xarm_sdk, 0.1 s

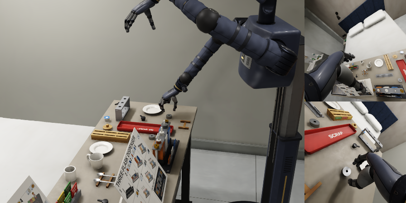R 400 -485 52, 0 0 -100, 100 -9 0, 49, tips 15 15 125, 24 79 126, 6 79 126, -10 40 66, -22 39 60. L 591 -109 676, 0 0 -100, -100 0 0, 96, tips 15 12 123, 21 -106 124, 4 -106 125, -13 -107 122, -28 -104 102. Base. Camera 755 1643 1183, -11 -89 -45, -99 13 -2
right.set_servo_cartesian([399.6, -485.0, 52.0, -179.8, 0.0, 84.7])
right.set_gripper_position(434)
right.move_thumb(15.1, 14.8, 124.7)
right.move_index(24.2, 78.8, 125.7)
right.move_middle(6.2, 79.0, 125.5)
right.move_ring(-9.8, 39.9, 65.8)
right.move_little(-21.6, 38.7, 59.8)
left.set_servo_cartesian([590.7, -109.4, 675.8, 180.0, 0.0, -90.0])
left.set_gripper_position(850)
left.move_thumb(15.0, 12.0, 123.1)
left.move_index(21.1, -105.7, 124.2)
left.move_middle(4.0, -106.2, 125.3)
left.move_ring(-12.6, -106.9, 121.5)
left.move_little(-28.2, -104.4, 102.2)
base.move(0.0, 0.0, 0.0)

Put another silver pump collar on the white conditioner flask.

right.set_servo_cartesian([400.9, -476.1, 39.8, -179.8, 0.0, 84.6])
right.set_gripper_position(436)
right.move_thumb(15.2, 14.6, 124.7)
right.move_index(24.2, 79.0, 125.7)
right.move_middle(6.1, 79.1, 125.5)
right.move_ring(-9.9, 39.9, 65.8)
right.move_little(-21.4, 38.7, 59.9)
left.set_servo_cartesian([590.9, -109.2, 675.8, 180.1, 0.0, -90.0])
